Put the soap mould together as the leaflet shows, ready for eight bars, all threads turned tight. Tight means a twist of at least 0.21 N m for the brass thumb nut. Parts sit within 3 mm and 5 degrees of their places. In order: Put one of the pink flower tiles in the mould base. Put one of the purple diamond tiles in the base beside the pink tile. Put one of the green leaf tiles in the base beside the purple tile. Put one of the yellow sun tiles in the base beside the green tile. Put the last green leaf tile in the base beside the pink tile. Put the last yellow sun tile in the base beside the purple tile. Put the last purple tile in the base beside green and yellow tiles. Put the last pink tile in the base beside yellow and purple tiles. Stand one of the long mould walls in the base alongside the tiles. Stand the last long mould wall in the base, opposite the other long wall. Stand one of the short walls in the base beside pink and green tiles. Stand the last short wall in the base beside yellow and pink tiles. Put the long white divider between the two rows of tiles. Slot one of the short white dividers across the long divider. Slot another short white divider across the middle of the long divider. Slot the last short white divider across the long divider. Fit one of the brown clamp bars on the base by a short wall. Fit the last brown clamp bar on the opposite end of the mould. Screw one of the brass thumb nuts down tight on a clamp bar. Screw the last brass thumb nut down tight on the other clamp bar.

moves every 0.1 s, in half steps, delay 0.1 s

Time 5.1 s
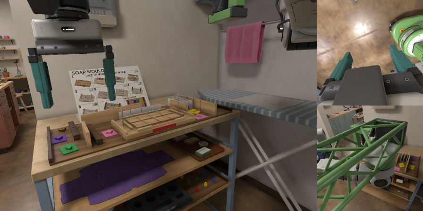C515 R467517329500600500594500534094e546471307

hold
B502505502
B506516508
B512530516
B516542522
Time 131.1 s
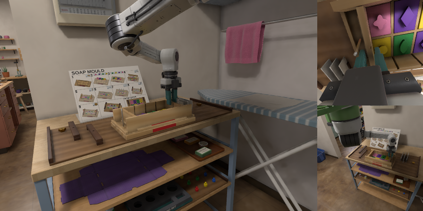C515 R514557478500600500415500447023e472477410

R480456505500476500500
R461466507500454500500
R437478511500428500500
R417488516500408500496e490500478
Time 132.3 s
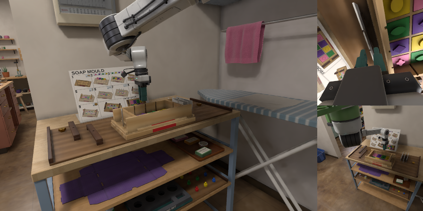C515 R475558486501600500550499413019e471482405

R498522501
hold
R500500500500500500500
hold
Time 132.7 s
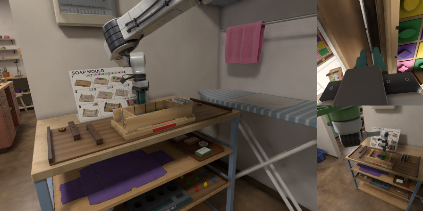C515 R474562486500600500553500415019e472483406

hold
R499508498
R497518497
R494530496
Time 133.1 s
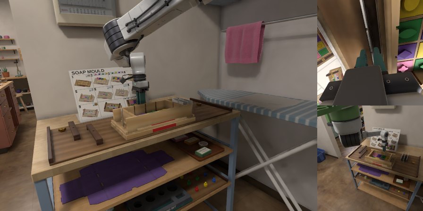C515 R474563486500600500553500415019e472484406

R494532496500500500481
R497526497
R500512500
hold
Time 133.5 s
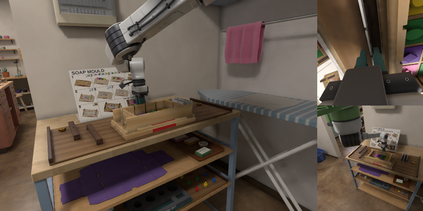C515 R473569485500600500553500415019e474486406

R500500500
hold
hold
hold
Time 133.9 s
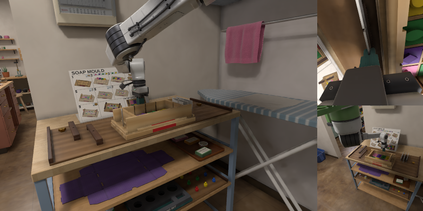C515 R474569485501600499553499415003e474486406

hold
R497472503
R497442503
R497418503496500495500e482456504
R499412498487500491500
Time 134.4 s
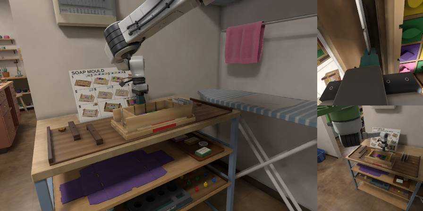C515 R473562485501600500553499415003e471482406

R510414484483500488500
R524422465483500488500
R539444436481500487500
R552464417481500487500e479496455
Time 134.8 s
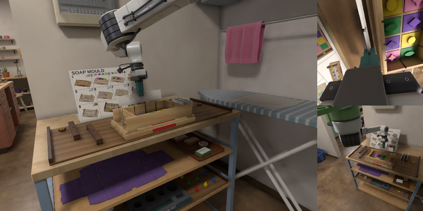C515 R476545481509599488552485416003e468475404

R557490410481500487500e484510450
R552508417483502486500e491520456
R539516440485502487500
R523514463488500492500
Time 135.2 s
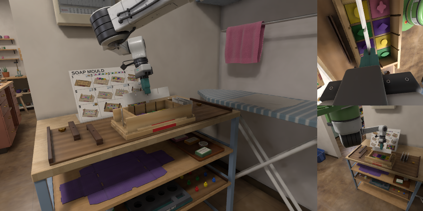C515 R487543463518595476549470418003e466479395

R511510482
R507508490497500499500
hold
hold
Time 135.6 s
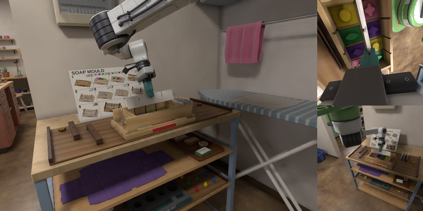C515 R489545460520594472549466420003e466480395

hold
R500504500
R502510499
R502512499
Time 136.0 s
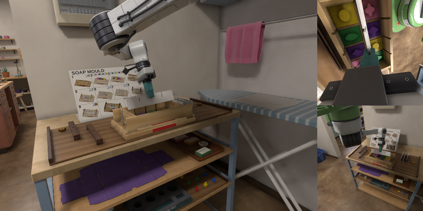C515 R489546460520594472549466420003e467481395

R500510500
R498508501
R497504499499498503500
R497504499
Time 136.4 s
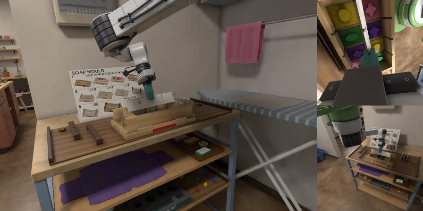C515 R489548460520594472549466420003e467481395

R500504500499500503500
R503502501502500504500
R503500501508500507500
R503500497519500513500
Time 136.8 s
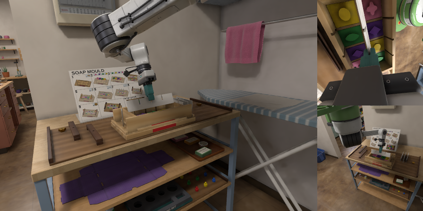C515 R489549460516595474551469420003e467481394

R506500493527500516500
R507500490533500518500e485498439
R507500490530500517500
R504500494518500511500
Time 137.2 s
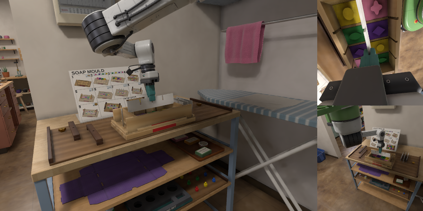C515 R490549458504600495553493416003e464481383

hold
hold
R502498499500500500500
hold
hold
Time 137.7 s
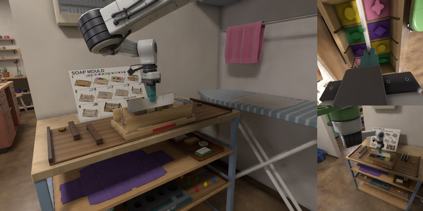C515 R491549458502600498553497415003e464482381

hold
R499510498503500503500
R501520497506500504500
R501530497
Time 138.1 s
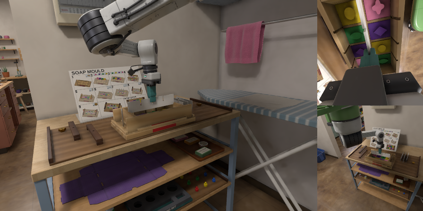C515 R491551458500600500553499415003e464483380

R502534499
R500536500
R500532500
R500524500
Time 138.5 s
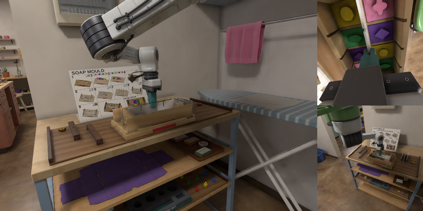C515 R491559458500600500553500415003e466487380

R500516500
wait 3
R500500500500500500512
hold
hold
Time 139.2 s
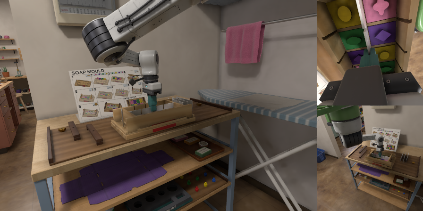C515 R491561458500600500553500415003e466488380

hold
hold
hold
hold
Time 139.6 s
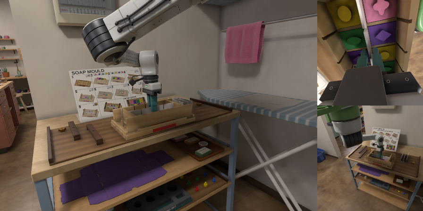C515 R491561458500600500553500415015e466488380

hold
R500474500
R503452501
R507442510500492500500
R515448522500482500504
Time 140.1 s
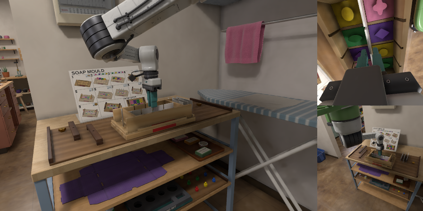C515 R491553458500600500555500416015e465485380

R528460547500464500500e504490551
R543472568500446500500e515500577
R556484589500428500500e532512598
R564494600500416500500e548518608
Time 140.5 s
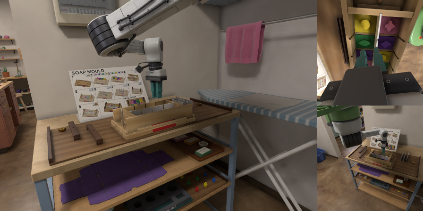C515 R499547472500600500581500441019e468484395

R567504608500412500500
R568512610500412500500
R570522609501412502500
R566532606501412502500
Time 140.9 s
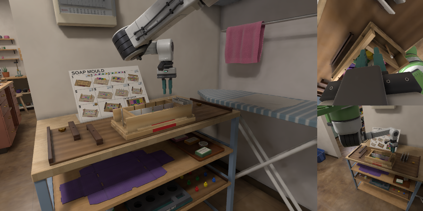C515 R513549494500600499600500501019e482488418

R560544596502420499500e581508586
R551552582502434499500
R536550558503452501500
R521542536503470501500
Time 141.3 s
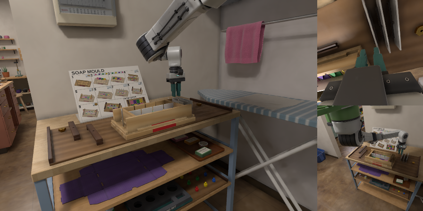C515 R524559511500600499588500547019e499490433

R506524517503486501500
R501508506
hold
hold
R498508501
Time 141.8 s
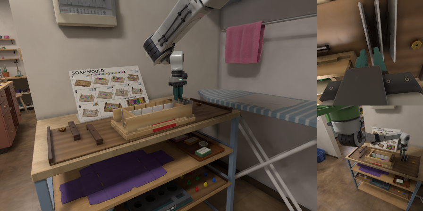C515 R525562513500600500585500553019e501491435

R498518501
R499528503
R498532501500500500481
R500526500
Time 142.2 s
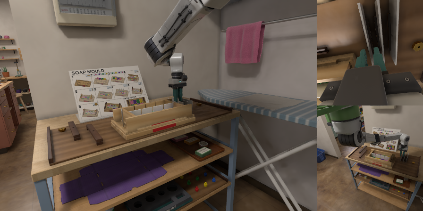C515 R525566514500600500585500553019e503493435

R500514500
hold
hold
hold
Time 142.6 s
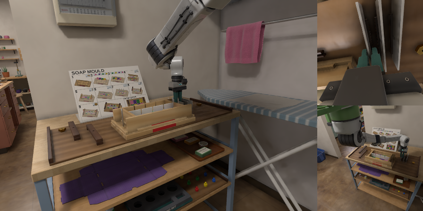C515 R525569514500600500585500553004e504493435

hold
hold
hold
R500478500
R500454500
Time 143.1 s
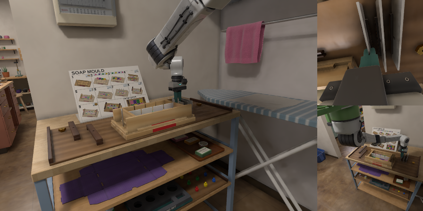C515 R525568514500600500585500553003e504493435

R499434498
R499428494e473474499
R493424481e462474489
R486424460e449482471
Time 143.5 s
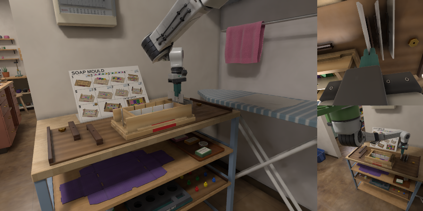C515 R524553512500600501585500553003e497488434

R475430430504500494500e430504433
R465436406509500485500e417520397
R456452386511500482500e420536369
R455468378511500482500e434544356
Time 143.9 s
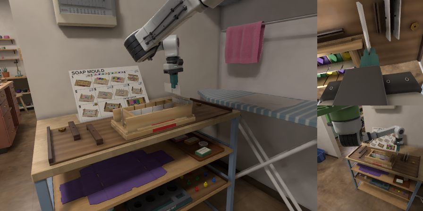C515 R517540494507599507585490552003e482491414

R453492374511500482500e456552346
R454512376511500482500e477556339
R460526389511500482500e498556347
R466530408512502483500e513552366
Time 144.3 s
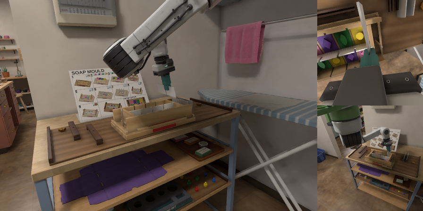C515 R508541469520597516582475551003e476502382

R477526436511502486500e519538403
R487520462507500490500
R492512482502500495500
R496506491501500497500
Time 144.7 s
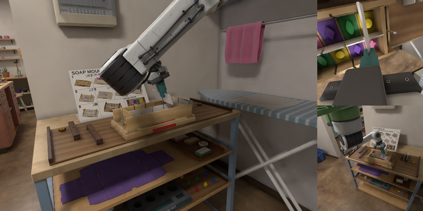C515 R505545460527594521580466549003e479508367

hold
hold
R500500500
hold
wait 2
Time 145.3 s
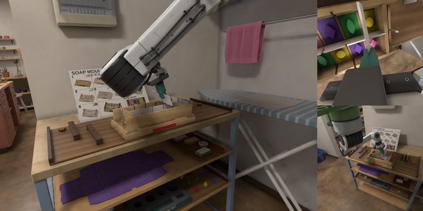C515 R504546459527594521580466549003e480509367

R500504500
R501510502
R501512502
R500510500
R501506497
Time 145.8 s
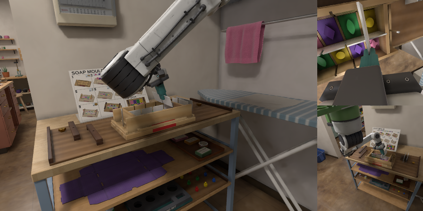C515 R504548460527594521580466549003e480509366

R503504497497500499500
R501504497495500498500
R500504500495500498500
R499502503495500503500
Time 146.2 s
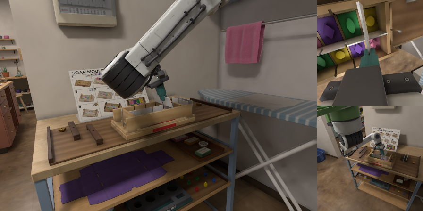C515 R504549459528594519580466550003e480509367

R499500503493500508500
R503502503489500518500
R509502505484500527500
R510500507480500533500
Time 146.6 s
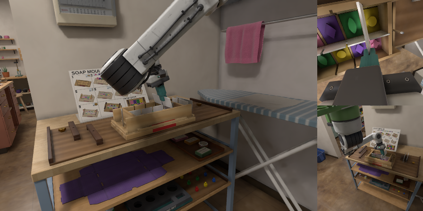C515 R505549460520597513582477552003e477506374

R510500507479500532500
R506500504486500522500
R504500500492500512500
R502500499
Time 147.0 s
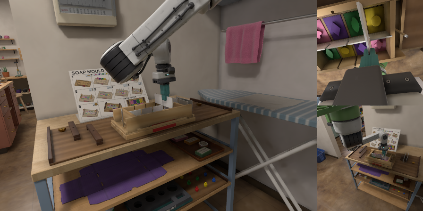C515 R506549461501600501585499553003e475501384

hold
hold
hold
R500504500
R500508500
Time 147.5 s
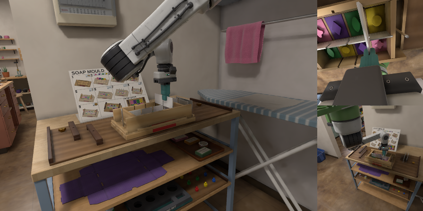C515 R506549461500600500585500553003e476501385

R502512499
R502512499
R500512500e499498498
R500510500
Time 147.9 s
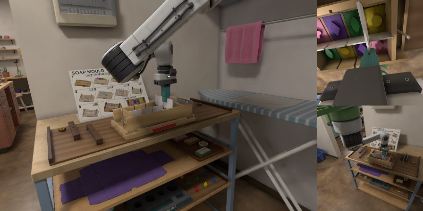C515 R507552461500600500585500553003e476502384

R500510500
R500510500
R500508500
R500506500
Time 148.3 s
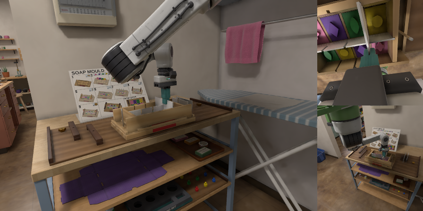C515 R507554461500600500585500553003e476503384

R500506500
R500508500
R500510500
R500510500
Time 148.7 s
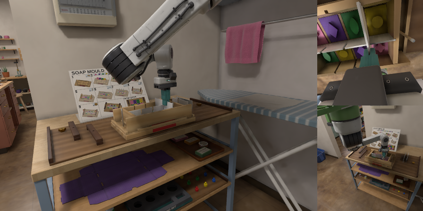C515 R506556461500600500585500553003e477503384

R502510499
R502512499
R500512500
R500510500
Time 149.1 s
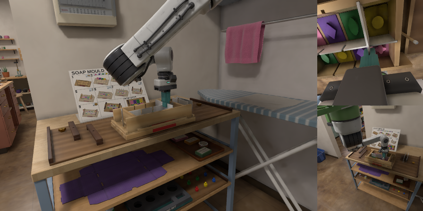C515 R507559461500600500585500553003e478504383

R500510500
R500510500
R500506500
hold
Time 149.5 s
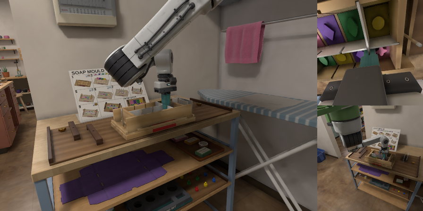C515 R506561461500600500585500553003e478505383

hold
R500500500500500500512
hold
hold
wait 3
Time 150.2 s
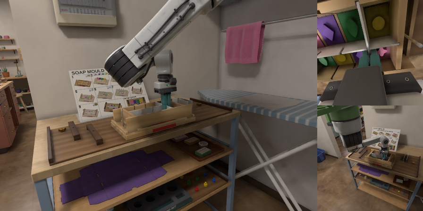C515 R506561461500600500585500553015e478505383

hold
hold
R502480499
R502460499
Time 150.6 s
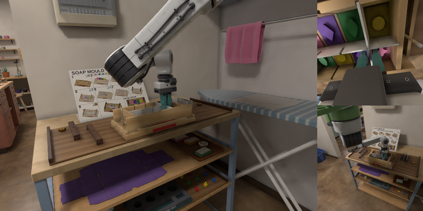C515 R506561461500600500585500553015e478505383

R503450505
R507450515
R516458535e495478546
R526468556500500500504e503476569
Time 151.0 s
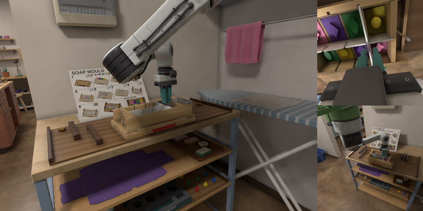C515 R508551463500600500585500553015e476501388

R538482584
R548494604
R553510614
R554524616
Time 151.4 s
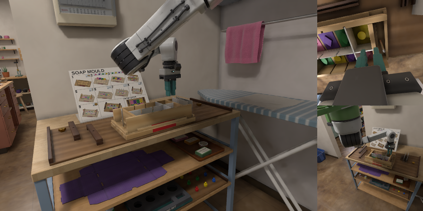C515 R516548481500600500585500553019e483497410

R554536616e565480607
R553542614e573476601
R547544606
R540542592503502501500
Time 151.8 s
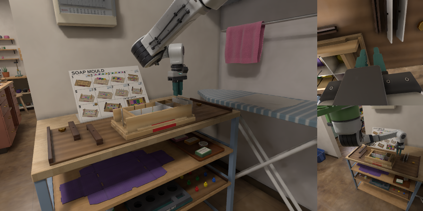C515 R527555505500600499585500553019e498493431

R527534564
R517526541
R507514519
hold
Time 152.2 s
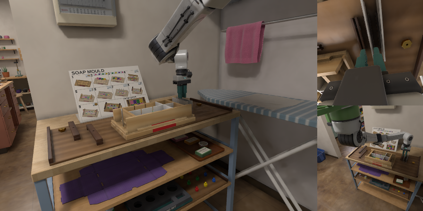C515 R532562517500600500585500553019e508491439

hold
hold
hold
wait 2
R498500501
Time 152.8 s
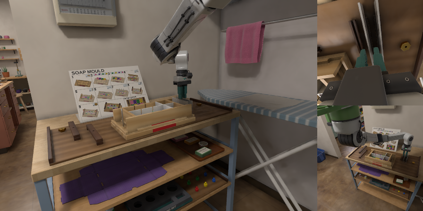C515 R532562518500600500585500553019e508491439

hold
hold
hold
R500510500
R498520501
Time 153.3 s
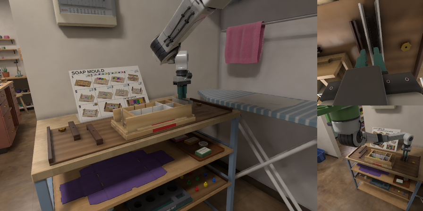C515 R532563518500600500585500553019e508491439

R498530501
R498530501500500500481
R500524500
R500512500
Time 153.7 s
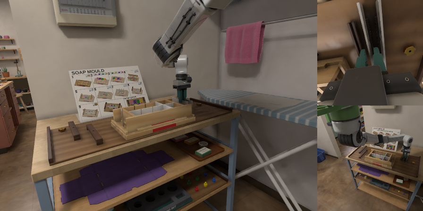C515 R531569518500600500585500553019e510493440

hold
R500500500
hold
hold
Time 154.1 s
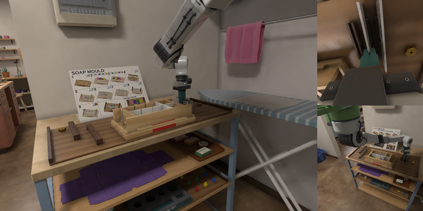C515 R531569518500600500585500553003e511493440

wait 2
R500480500
R500458500
R499440498
R497434495e471478498
